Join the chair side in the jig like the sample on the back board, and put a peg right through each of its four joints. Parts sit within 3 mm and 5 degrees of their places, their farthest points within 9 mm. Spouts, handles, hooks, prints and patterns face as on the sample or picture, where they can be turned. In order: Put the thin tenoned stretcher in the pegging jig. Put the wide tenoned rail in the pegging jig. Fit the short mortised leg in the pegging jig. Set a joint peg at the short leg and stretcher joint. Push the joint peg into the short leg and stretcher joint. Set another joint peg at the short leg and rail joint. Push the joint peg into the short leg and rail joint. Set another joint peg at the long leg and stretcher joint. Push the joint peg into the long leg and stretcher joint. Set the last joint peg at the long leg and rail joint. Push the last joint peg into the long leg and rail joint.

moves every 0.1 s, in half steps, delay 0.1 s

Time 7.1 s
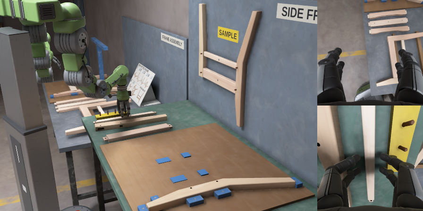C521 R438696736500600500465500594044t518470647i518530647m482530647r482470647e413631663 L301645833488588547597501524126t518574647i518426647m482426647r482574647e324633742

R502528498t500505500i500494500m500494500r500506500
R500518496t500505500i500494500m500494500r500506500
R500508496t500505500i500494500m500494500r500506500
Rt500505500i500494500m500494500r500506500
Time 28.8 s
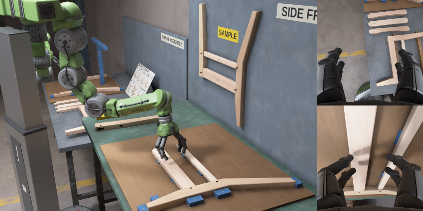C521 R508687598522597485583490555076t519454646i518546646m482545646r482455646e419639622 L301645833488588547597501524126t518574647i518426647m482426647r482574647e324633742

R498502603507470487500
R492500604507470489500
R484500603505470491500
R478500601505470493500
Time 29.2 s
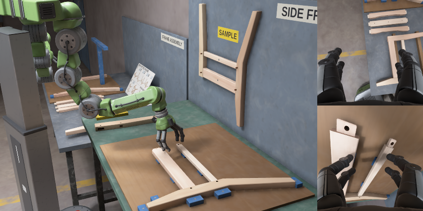C521 R508687621532595495567481572076t519454647i518546646m482545646r482454646e411641626 L301644833488588547597501524126t518574647i518426647m482426647r482574647e324633742

R471500598505472495500
R465502597506472497500
R459502596506474497500
R453500594504474500500
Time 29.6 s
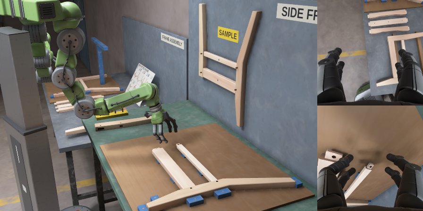C521 R501687644535594505550477584076t519454647i518546646m482545646r482454646e404642626 L301645833488588547597501524126t518574647i518426647m482426647r482574647e324633742

R446500589504474502500
R442500586504476502500
R437500582502476504500
R433502579501476506500
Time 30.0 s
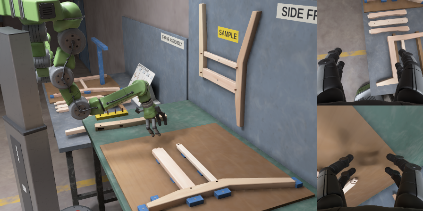C521 R491687661534593512536476590076t519454647i518546646m482545646r482454646e399642625 L301645833488588547597501524126t518574647i518426647m482426647r482574647e324633742

R428500575501476508500
R426500571501476508500
R422500568499476508500e497490492 Le500502500
R417500562497476510500
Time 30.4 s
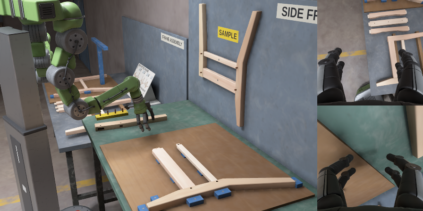C521 R473687681526595517518478596076t519454647i518546646m482545646r482454646e397641623 L301645833488588546597501524126t518574647i518426647m482426647r482574647e324633743

R412500557495476513500
R410500553493476513500
R409498551492476513500
R407498547488474514500
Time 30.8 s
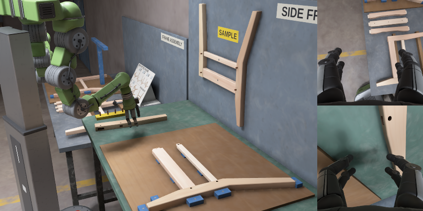C521 R453687693516597516502484599076t519454647i518546646m482545646r482454646e398640623 L301645833488588547597501524126t518574647i518426647m482426647r482574647e324633743

R404500542486474514500
R404500538486474514500
R413502533486476514500
R426508525485478512500
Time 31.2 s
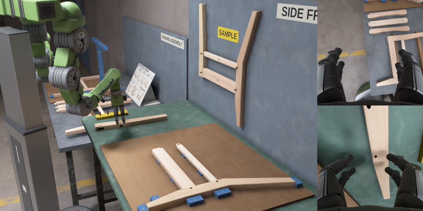C521 R432687702505600507484494598076t519454647i518546646m482545646r482454646e401639628 L301645833488588547597501524126t518574647i518426647m482426647r482574647e324633743

R450514516491486507500
R473516507495492505500
R488510501
hold
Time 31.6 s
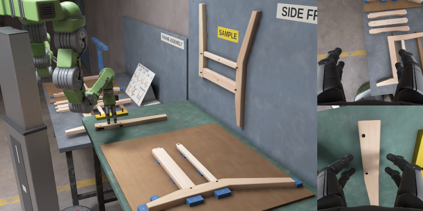C521 R422690705500600500474500597076t519454647i518546646m482545646r482454646e402639632 L301645833488588547597501524126t518574647i518426647m482426647r482574647e324633742

hold
hold
R500516498t500505500i500495500m500494500r500505500
R500530498
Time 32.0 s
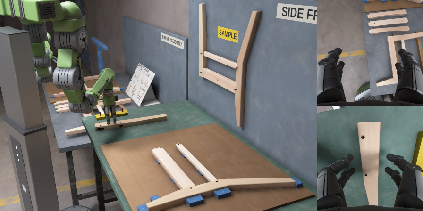C521 R422691705500600500474500597076t519454647i518546646m482545646r482454646e402639632 L301645833488588547597501524126t518574647i518426647m482426647r482574647e324633742

R502536498t500505500i500495500r500505500
R502534498t500505500i500495500m500495500r500505500
R500524496t500505500i500495500m500495500r500505500
R500512498t500505500i500495500m500495500r500505500
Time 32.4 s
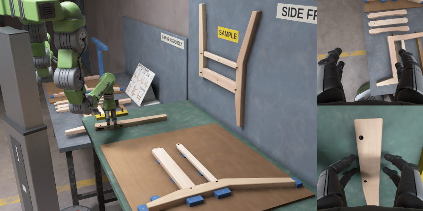C521 R422698705500600500474500597064t519460647i518540646m482539646r482460646e402640631 L301645833488588547597501524126t518574647i518426647m482426647r482574647e324633742

R500504498t500505500i500495500m500495500r500505500
Rt500505500i500495500m500495500r500505500
Rt500505500i500495500m500495500r500505500
Rt500502500i500495500m500496500r500505500
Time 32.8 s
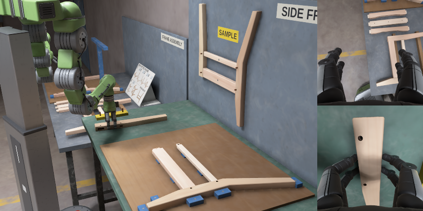C521 R422700705500600500474500597051t519467647i518534646m482533646r482466646e402641631 L301645833488588547597501524126t518574647i518426647m482426647r482574647e324633742

Rt500500499i500499500m500501500r500499500
Rt500516496i500479495m500479495r500520495
Rt500531489i500460484m500459484r500541484
Rt500540482i500447471m500447471r500553471
hold
Ri500448471m500448471
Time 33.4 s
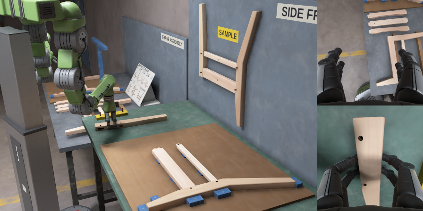C521 R422700705500600500475500597045t519470646i518531646m482531646r482470646e402641631 L301645833488588547597501524126t518574647i518426647m482426647r482574647e324633742

hold
hold
hold
R500496498
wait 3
R500472498
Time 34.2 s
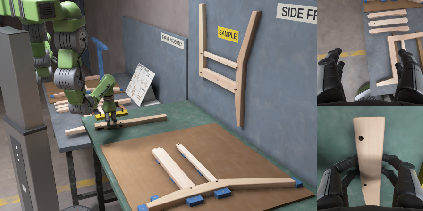C521 R422700705500600500475500597045t519470646i518531646m482531646r482470646e402641631 L301645833488588547597501524126t518574647i518426647m482426647r482574647e324633742

R500444498
R506428497
R515420494
R546432482502498498500
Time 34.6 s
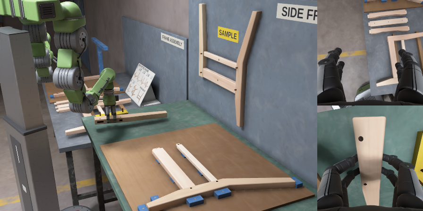C521 R423686705499600500474500597044t519470646i518531646m482531646r482470646e402638632 L301645833488588547597501524126t518574647i518426647m482426647r482574647e324633742

R577456471500496498500
R596478458500496498500
R599490450e507486495 Le500502500
R597496438500498496500
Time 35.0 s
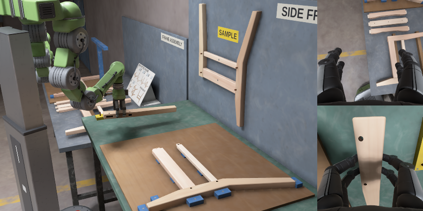C521 R442680697498600500472499596044t519470646i518531646m482531646r482470646e404634633 L301645833488588547597501524126t518574647i518426647m482426647r482574647e324633742

R590498431500496496500
R586498425
R581498422499496494500
R579498418499496494500
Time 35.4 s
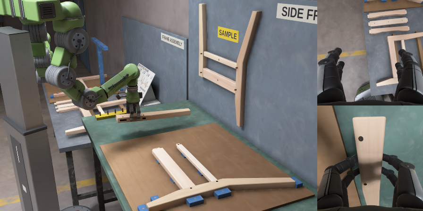C521 R461680682498600500469499595044t519470646i518531646m482531646r482470646e406633631 L301645833488588546597500524126t518574647i518426647m482426647r482574647e324633743

R576496414500496496500
R574496413500496496500
R574496413
R572496413500496496500
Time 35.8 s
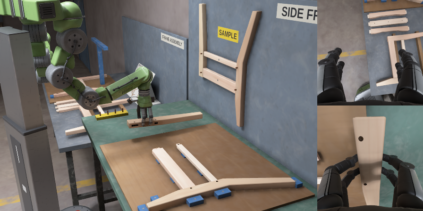C521 R478680664498600500467499594044t519470646i518531646m482531646r482470646e411632631 L301645833488588547597500524126t518574647i518426647m482426647r482574647e324633743

R570496411
R572496409499496494500
R570502413
R558526427500496496500
